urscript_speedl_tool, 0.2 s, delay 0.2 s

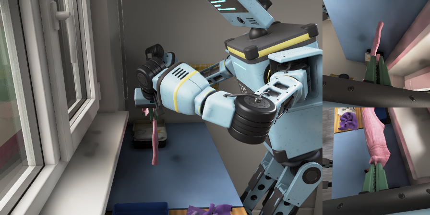R -46 333 1331, -4 74 -67, -100 -9 -3, 3. L -34 332 965, -1 82 57, -100 0 -2, 3. Base. Camera 1416, -1 30 95, 100 3 0

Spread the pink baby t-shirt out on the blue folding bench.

speedl(in_tool([0.000, 0.000, 0.000, 0.00, 0.00, 0.00]), a=5) # right
rq_move(255) # right
speedl(in_tool([0.000, 0.000, 0.000, 0.00, 0.00, 0.00]), a=5) # left
rq_move(249) # left
set_base([0.000, 0.000, 0.00])
